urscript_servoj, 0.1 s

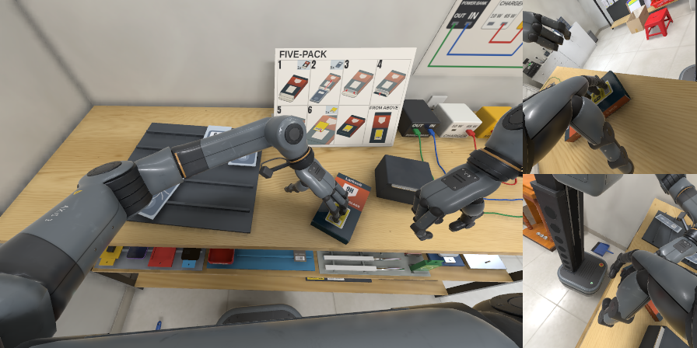R joints 21 137 -56 123 -31 69 79, 258 -365 134, -32 -18 -93, 0 98 -19, 23, tips 17 19 108, 26 73 109, 6 43 75, -13 40 67. L joints 62 19 -65 77 -83 70 110, 398 -163 31, 4 -4 -100, 61 79 -1, 96, tips 17 28 115, 31 -120 114, 6 -122 115, -20 -122 112. Torso joints 637. Base. Head -4 53. Camera 124 -6 534, 60 -4 -80, -7 -100 0
servoj([0.3610, 2.3827, -0.9774, 2.1505, -0.5400, 1.2130, 1.3728]) # right
rq_move(194) # right
set_thumb([0.017, 0.019, 0.108]) # right
set_index([0.026, 0.073, 0.109]) # right
set_middle([0.006, 0.043, 0.075]) # right
set_ring([-0.013, 0.040, 0.067]) # right
servoj([1.0780, 0.3236, -1.1373, 1.3409, -1.4532, 1.2188, 1.9256]) # left
rq_move(0) # left
set_thumb([0.017, 0.028, 0.115]) # left
set_index([0.031, -0.120, 0.114]) # left
set_middle([0.006, -0.122, 0.115]) # left
set_ring([-0.020, -0.122, 0.112]) # left
set_torso([0.637])
set_base([0.000, 0.000, 0.0000])
set_head([-0.0730, 0.9205])

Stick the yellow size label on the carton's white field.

servoj([0.3598, 2.3801, -0.9774, 2.1472, -0.5404, 1.2141, 1.3718]) # right
rq_move(193) # right
set_index([0.027, 0.074, 0.109]) # right
set_ring([-0.013, 0.040, 0.066]) # right
servoj([1.0682, 0.3186, -1.1466, 1.3292, -1.4596, 1.2113, 1.9134]) # left
set_thumb([0.017, 0.029, 0.115]) # left
set_middle([0.006, -0.121, 0.116]) # left
set_ring([-0.019, -0.122, 0.112]) # left
set_base([0.000, 0.000, 0.0003])
